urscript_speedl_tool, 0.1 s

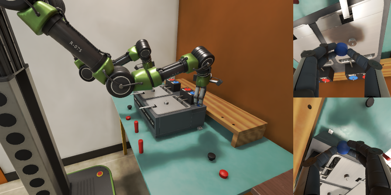R 258 355 690, -1 100 -3, -56 -3 -83, 22, tips 0 -19 145, 12 20 146, -12 21 147. L 21 341 942, 17 98 -4, 4 3 100, 22, tips 0 19 144, 12 -21 146, -12 -20 146. Base. Camera 1321, -1 43 90, 100 3 0

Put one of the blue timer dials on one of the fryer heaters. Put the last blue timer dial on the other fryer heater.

speedl(in_tool([-0.120, -0.193, -0.085, 0.03, -0.05, -0.08]), a=5) # right
rq_move(240) # right
set_thumb([0.000, 0.000, 0.000]) # right
set_index([0.000, 0.000, 0.000]) # right
set_middle([0.000, 0.000, 0.000]) # right
speedl(in_tool([-0.217, 0.111, -0.003, 0.06, 0.03, 0.35]), a=5) # left
rq_move(240) # left
set_thumb([0.000, 0.000, 0.000]) # left
set_index([0.000, 0.000, 0.000]) # left
set_middle([0.000, 0.000, 0.000]) # left
set_base([0.000, 0.000, 0.00])
